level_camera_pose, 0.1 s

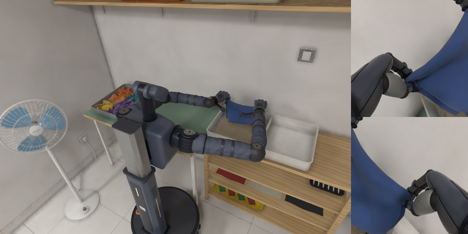R 485 915 1241, 35 77 53, 14 -61 78, 1, tips 15 37 124, 20 54 125, 4 53 125, -12 48 122, -27 50 109. L 294 915 1365, 36 77 53, -67 61 -43, 3, tips 19 -38 124, 22 -57 126, 4 -55 126, -13 -49 122, -27 -51 109. Base. Camera 1880, -6 60 80, 100 9 0
R621729560535577553514439578001t500500500i500500500m500500500r500500500l500500500 L574729591536577553433561457003t500500500i500500500m500500500r500500500l500500500 B500500500

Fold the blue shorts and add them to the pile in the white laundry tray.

R619732557534579551514442580000t501513495i500493497m501497499r500501500l500501500 L572732588534579551431558456000t498486495i499511496m500504497r500501500
